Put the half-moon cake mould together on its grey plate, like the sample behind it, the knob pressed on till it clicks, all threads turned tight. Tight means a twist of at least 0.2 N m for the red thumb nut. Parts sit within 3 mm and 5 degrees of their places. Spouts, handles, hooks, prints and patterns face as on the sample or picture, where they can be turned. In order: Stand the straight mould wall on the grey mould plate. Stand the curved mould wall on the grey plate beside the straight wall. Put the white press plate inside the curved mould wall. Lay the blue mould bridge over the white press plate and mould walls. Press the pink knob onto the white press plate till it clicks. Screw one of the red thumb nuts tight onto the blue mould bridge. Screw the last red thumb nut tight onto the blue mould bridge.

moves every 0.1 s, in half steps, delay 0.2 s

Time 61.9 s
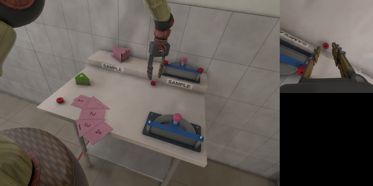C540 R529611422500600499403500475044e479481349

hold
hold
R501498497
hold
R502498496
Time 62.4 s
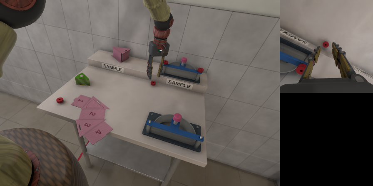C540 R529611423500600500403500475044e479482350

R504496495
hold
hold
hold
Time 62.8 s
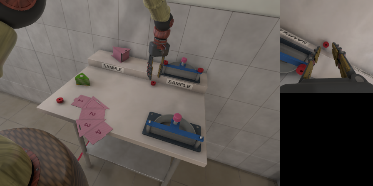C540 R529611423500600500403500475044e480482350

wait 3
R501508497
R502518496
R502530496
R502532499
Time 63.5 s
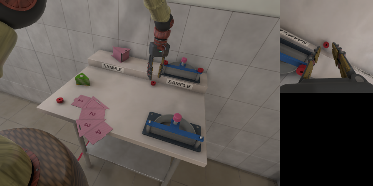C540 R529612423500600500403500475044e480483350

R501536497
R501532497502500499460
R499526496502500499460
R499516496500500500460
